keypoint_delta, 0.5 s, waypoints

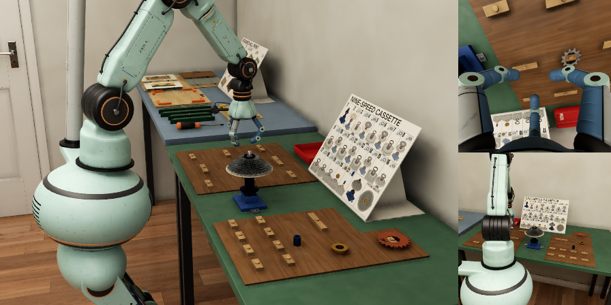R 36 599 1792, -1 100 0, 47 0 88, 52, tips 0 -34 136, 29 17 135, -29 17 135. Base. Camera 718, 0 33 94, 100 1 0

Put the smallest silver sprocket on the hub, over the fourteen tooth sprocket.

R492558596500500496500500506t500500499i500500500m500500500
